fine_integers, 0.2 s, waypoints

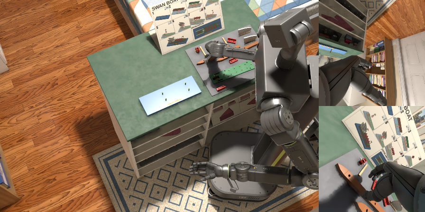R 283 -414 73, -22 -13 -97, 51 -86 0, 35, tips 13 15 104, 20 63 105, 5 63 105, -8 34 56, -18 32 50. L 343 344 214, 88 38 28, -46 52 72, 81, tips 13 10 103, 18 -89 104, 3 -90 105, -11 -90 102, -24 -88 86. Base. Camera 423 824 1866, 6 -44 -90, -100 -8 -3
28274,-41355,7310,29417,8011,-3840,3531,1269,1533,10427,2000,6301,10534,546,6348,10509,-831,3359,5596,-1777,3237,4971,34261,34443,21448,2961,13335,10694,8060,1267,1041,10328,1773,-8909,10423,334,-8960,10523,-1054,-9009,10211,-2364,-8795,8570,0,0,0

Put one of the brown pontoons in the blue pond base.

27199,-41970,4453,29457,7889,-3850,3548,1279,1506,10461,2004,6300,10530,544,6376,10517,-840,3298,5547,-1740,3236,4960,34257,34426,21452,2969,13339,10697,8060,1263,1028,10332,1776,-8898,10427,334,-8947,10526,-1057,-9014,10208,-2364,-8788,8574,13,-6,4
